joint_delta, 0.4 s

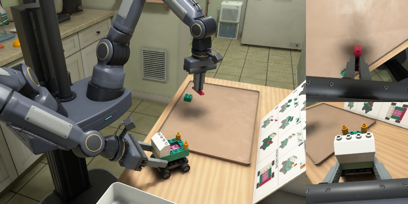R joints 27 52 34 109 64 15 -141, 512 -12 57, 34 80 -49, 92 -39 0, 63. L joints 3 16 -6 103 -21 60 -21, 426 306 135, 0 0 -100, -39 -92 0, 8. Torso joints 522. Base. Camera 936 -464 609, -60 62 -51, 72 69 -1

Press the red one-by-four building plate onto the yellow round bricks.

R497500495499499500504490 L420570529454498514611492 B500500500
